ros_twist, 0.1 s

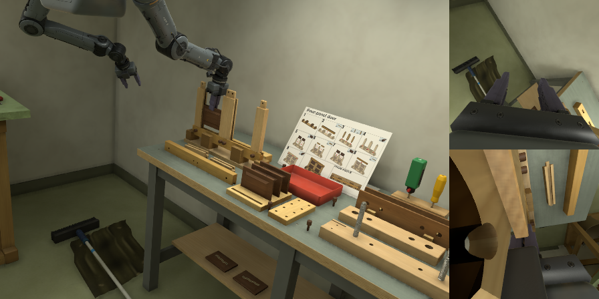R 611 -45 1014, 1 16 -99, -100 0 -1, 8. L 454 395 1038, 57 23 -79, 68 -67 30, 58. Base. Camera -628 -1287 1452, 69 64 -34, 70 -70 12

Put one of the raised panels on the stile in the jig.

right_twist: {linear: {x: 0.002, y: -0.002, z: -0.067}, angular: {x: 0.00, y: 0.00, z: 0.00}}
right_gripper: {position: 0.000}
left_twist: {linear: {x: 0.000, y: 0.000, z: 0.000}, angular: {x: 0.00, y: 0.00, z: 0.00}}
left_gripper: {position: 0.058}
cmd_vel: {linear: {x: 0.000, y: 0.000}, angular: {z: 0.00}}
